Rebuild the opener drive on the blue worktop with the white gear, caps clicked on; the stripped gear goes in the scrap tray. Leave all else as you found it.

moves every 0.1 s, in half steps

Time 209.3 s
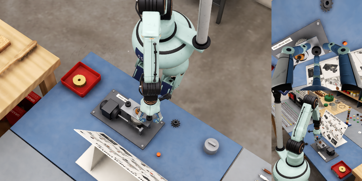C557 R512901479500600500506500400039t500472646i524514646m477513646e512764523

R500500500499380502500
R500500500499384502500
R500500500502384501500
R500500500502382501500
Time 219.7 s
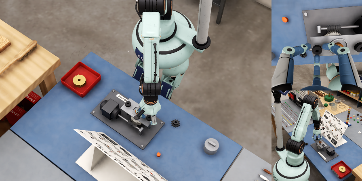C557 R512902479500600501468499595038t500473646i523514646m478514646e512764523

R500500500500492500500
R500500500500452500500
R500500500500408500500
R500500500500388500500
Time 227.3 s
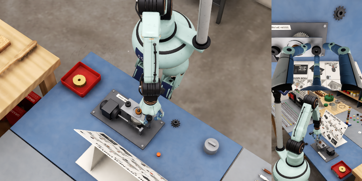C557 R512902479500600500549500413039t500473646i524514646m477514646e512764523

R500500500499380502500
R500500500499382502500
R500500500500384500500
R500500500500384500500
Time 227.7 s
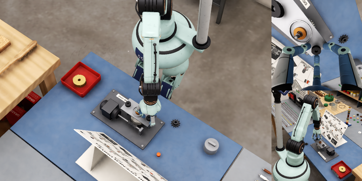C557 R512902479500600500598500482039t500473646i524514646m477514646e512764523

R500500500499382502500
R500500500499384502500
R500500500500384500500
R500500500500382500500t500504500i497498500m504497500
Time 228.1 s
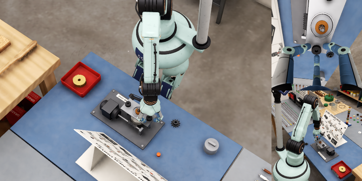C557 R512902479500600500577499564039t500473646i524514646m477514646e512764523

R500500500499382502500
R500500500499390502500t500509500i492495500
R500500500500434500500t500504500i496498500m504498500
R500500500500480500500t500504500i496498500m504498500
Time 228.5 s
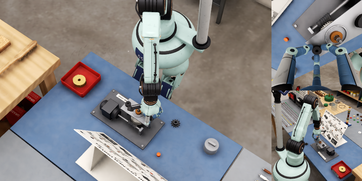C557 R512902479500600500525500597027t500479647i519511647m481511647e512764523

R499500502500502500500t500501500i499500500m502499500
Rt500508497i490494496m509495496
Rt500516493i481489490m517490490
R500500500m517490490
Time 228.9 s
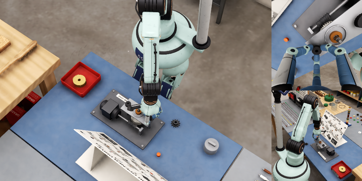C557 R512902479500600500526500596022t500480646i516510646m484509646e512764523

R500500500500508500500t500516493i482489490
R502500501500546500500i483489490m517491491
R502500501500586500500
R500500500500606500500t500516492i481489489m517489490
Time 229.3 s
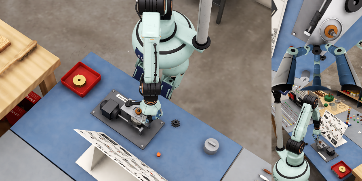C557 R512902479500600500565500576022t500481646i517509646m485510646e512764523

R500500500501612498500t500519491i478488487m519487488
R499498502501612498500t500521489i476487485m521486486
R499498502500612500500i475486484m522485485
R501500503500612500500
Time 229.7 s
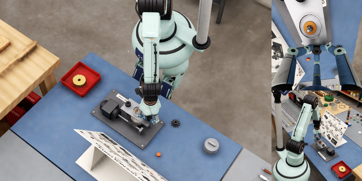C557 R512902479499600500600501504021t500481646i516509646m485509646e512764523

R501500503501612498500
R501498503501610498500
R502498501500612500500
R502500501500610500500
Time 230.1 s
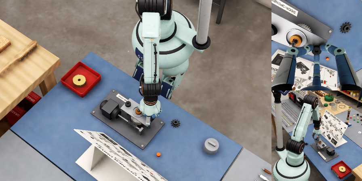C557 R512902479499600500570501428021t500481646i516509646m484509646e512765523

R501500503501612498500
R501498503501612498500
R502498501500610500500
R502500501500610500500
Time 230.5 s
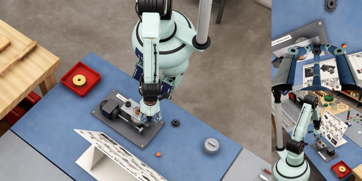C557 R511902479500600501494501400021t500481646i516509646m484509646e512765522

R502500501498610499500
R502498501498612499500
R502498501501606498500
R502498501501590498500
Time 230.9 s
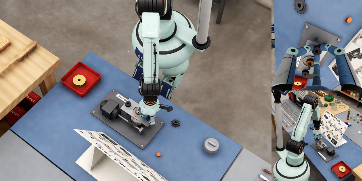C557 R511902479500600501424501435021t500482646i516510646m484509646e512765523

R502498501500574500500
R502498501500566500500
R502498501500564500500
R502498501500564500500
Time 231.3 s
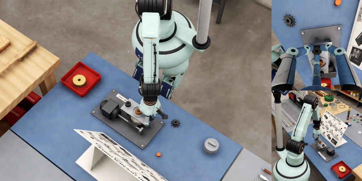C557 R511902479500600501403500474021t500482646i516510646m485509646e512765522

R502498501498564499500
R502498501498564499500
R502498501500566500500
R503498499500564500500t500521489i475485483m521484485
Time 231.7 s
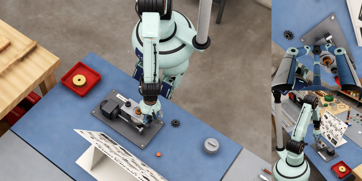C557 R512902479500600500404500528021t500482646i516509646m485510646e512764523

R503498499500564500500
R502498501500564500500
R502498501500566500500
R502498501500564500500
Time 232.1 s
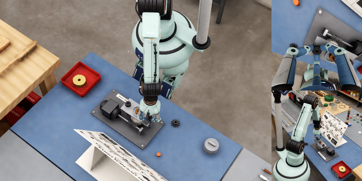C557 R512902479500600500424499565021t500482646i516510646m485509646e512765523

R502498501500564500500
R500498500500564500500
R500498500500560500500
R502498501500536500500t500519490i478486486m518486488
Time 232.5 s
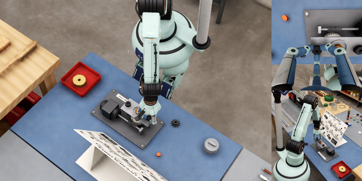C557 R512902479500600501466499594021t500481646i517509646m485509646e512765522

R502498501500512500500t500515493i482489490m514488492
Rt500516492i481488489m515487491
Rt500518490i478487486m517486488
Rt500515492i482490489m514489491
R500498500500496500500t500505498i493496497m505496498
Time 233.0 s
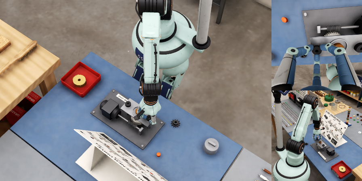C557 R512902479500600501467499595021t500481646i517509646m485509646e512765523

R500498500500492500500t500499500i501501500m499501500
R500498500500488500500t500497500i503502500m497502500
R500500500500480500500t500495500i504502500m496502500
R500500500500452500500t500493500i506504500m493504500
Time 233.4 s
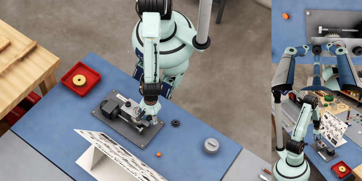C557 R512902479500600501454499589029t500477646i520511647m481511646e512764523

R500500500500422500500i505503500
R500500500500400500500t500497500i503502500m496502500
R500500500500390500500
R500500500500386500500
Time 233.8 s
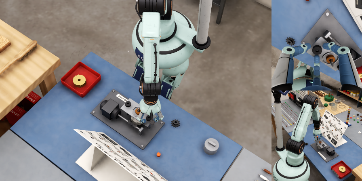C557 R512902479500600500406500533039t500472647i524514647m477514646e512764523

R500500500500382500500
R500500500500382500500
R500500500500382500500
R500500500500382500500
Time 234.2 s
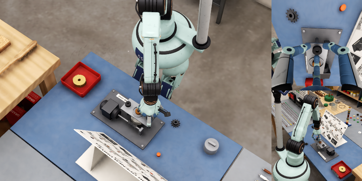C557 R512902479500600500409500458039t500472647i524514647m477514646e512764523

R500500500500384500500
R500500500500382500500
R500500500499382502500
R500500500499382502500
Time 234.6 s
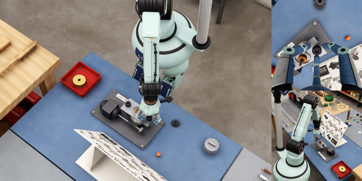C557 R512902479500600500475500403039t500472647i524514647m477514646e512764523

R500498500500384500500
R500498500500382500500
R501500498500382500500
R500502500499384502500
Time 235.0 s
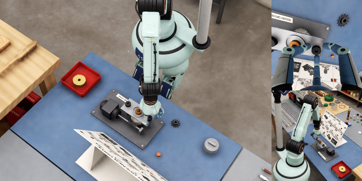C557 R512902479500600500559500419039t500472647i524514647m477514646e512764523

R500500500499384502500t500505500i495498500m503498500
R500500500499382502500
R500500500499390502500t500505500m508495500
R500500500502432501500t500505500i496497500m504498500
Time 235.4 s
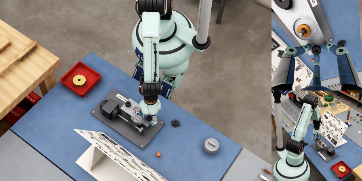C557 R512902479500600500600500497029t500477647i520512647m481511646e512764523

R500500500502480501500t500505500i496497500m504498500
R500500500t500501500i498498500m501500500
Rt500506497i493496496m508495496
Rt500511494i486492492m515491492
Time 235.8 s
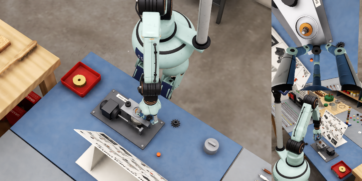C557 R512902479500600501600500499024t500479647i517510646m483510646e512764523

Rt500515492i482490489m519489489
R500500500500506500500i484491491
R500498500500530500500m517489490
R500498500498556499500t500514494
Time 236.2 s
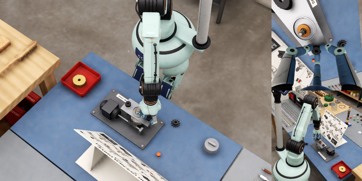C557 R512902479500600501599500484022t500480646i516508645m485511646e512765523

R500498500498570499500m516487490
R500498500500574500500
R500498500501572498500
R501498503501572498500t500515493i481494490m515485489
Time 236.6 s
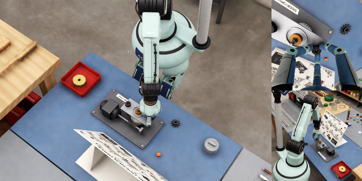C557 R512902478500600500576500435022t500480646i518506645m486512645e512764523

R501498503500574500500t500517492i478494489m517483488
R501498503500570500500t500519490i475494486m518481485
R500500500500490500500i474493486m519479485
Rt500519490i474494486
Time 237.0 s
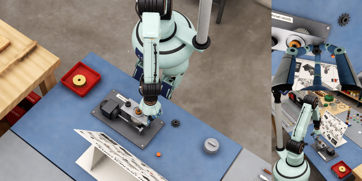C557 R512902479500600500564500423021t500481646i517507645m485511645e512765523

Rm519479484
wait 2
Rt500515493i481492490m518486488
Rt500506497i492498496m507493496
Rt500499500i501500500m499500500
R500500500t500497500i502502500m497501500
Rt500495500i503503500m496502500
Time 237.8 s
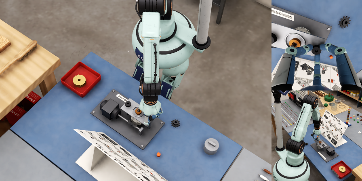C557 R512902479500600500565500424025t500479646i518508646m483512646e512764523

Rt500493500i506506500m492503500
Ri506505501
hold
R500498500t500499501
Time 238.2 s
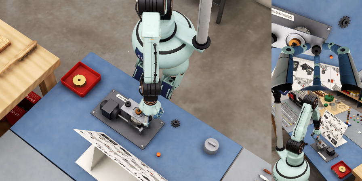C557 R512902479500600500565500424039t500472646i524513646m476514646e512765523

R500486500
R500472500
R499458502
R504450501501504498500t500502500i499500500m501498501
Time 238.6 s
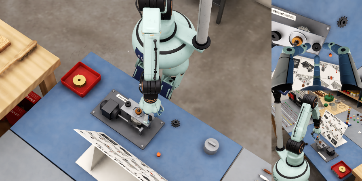C557 R512896479500600500565500424041t500472647i524514646m476515646e512761526

R526452505501532498500t500506498i494497498m505496498
R552462509500564500500t500501500i499500500m502499500
R575480515500590500500
R589494517501606498500t500498501m499501501
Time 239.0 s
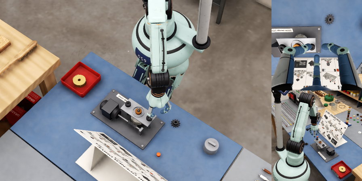C557 R519888480500600500537500407034t500475646i522512646m478513646e517756532

R593512519501612496500
R589528517501612498500
R575556515501594498500
R554582510501566498500
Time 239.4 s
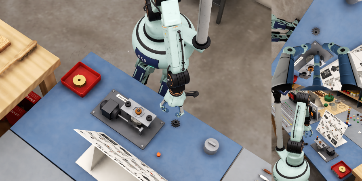C557 R540894484499600500452500412037t500473647i523513646m477513646e526759528

R530600506501538498500
R509602503
R502582501499502497500
R500554500
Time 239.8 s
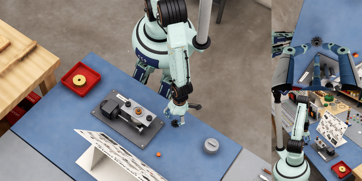C557 R544914485500600501438500422037t500473647i523513646m477513646e530772515

R499530502
R499512502
hold
hold
hold
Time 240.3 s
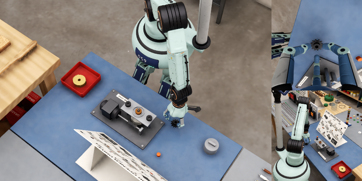C557 R544918485500600500438500421037t500473647i523513646m477513646e531774513

R500512500
R500522500t500505500i496498500m504498500
R500526500
R500524500t500506500i496498500m504498500
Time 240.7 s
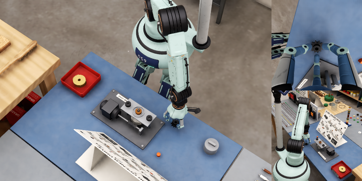C557 R544921485500600500438500421034t500476647i522513646m479513646e531777510

R500514500t500506500i496498500m504497500
Ri496498500m504497500
Rt500501499i496498500
Rt500503498i498498499m502499499
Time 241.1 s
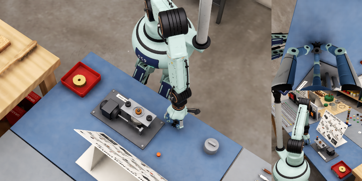C557 R544924485500600500438500421024t500480647i517510646m483510646e532779509

R501498498t500507497i495497497m505497497
R501480498t500508497i493496496m507496496
R500456500
R499428502t500507497i492495496m508495496
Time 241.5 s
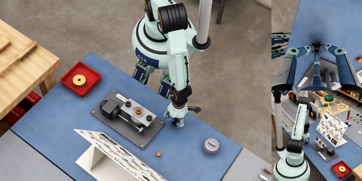C557 R544917485500600500438500421020t500483646i516510646m484509645e531775512

R499408502500498500500t500508497i491494496m509495496
R494400500
R480398502i491495496
R454410504
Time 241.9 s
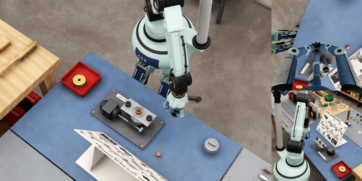C557 R541896485500600499439500421019t500483646i516509646m485509645e527761526

R431428504
R412456504
R397476505
R390492507499500502500
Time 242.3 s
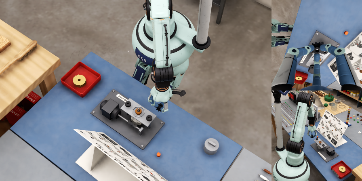C557 R521887487501600500439500421019t500484646i516510646m485510645e517754536

R392498508
R403502507501498503500
R417504504
R444514502
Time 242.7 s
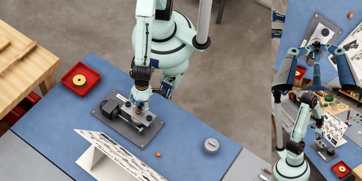C557 R502888488501600500439500420019t500484646i516510646m485510645e509754538

R472522501
R489518501
hold
hold
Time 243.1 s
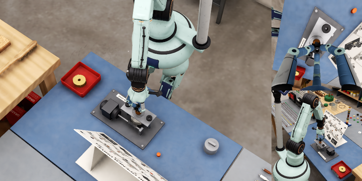C557 R499891488500600500439500420019t500484646i516510646m485510645e507756535

hold
R499508502
R499516502
R499520502
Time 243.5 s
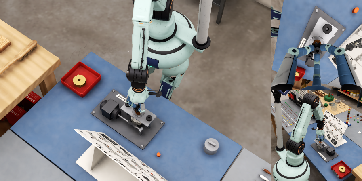C557 R499893489500600500439500420019t500484646i516510646m485510645e507757534

R500518500
R500518500
R500518500
R500518500
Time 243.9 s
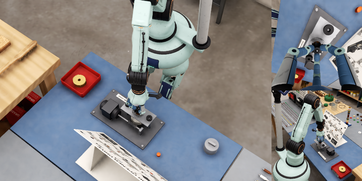C557 R499897489500600500440500420019t500484646i516510646m485509645e506759531

R500518500
hold
R500502500i490496496m509496496
hold
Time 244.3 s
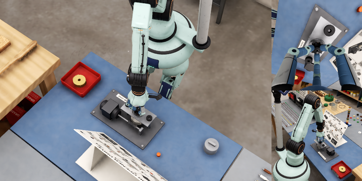C557 R499899489500600500440500420019t500484646i516510646m485510646e506760530

hold
Rt500503499i495497498m505497498
Rt500499500i500499500m500499500
Rt500497500i502501500m498501500
Rt500495500i504502500m496502500
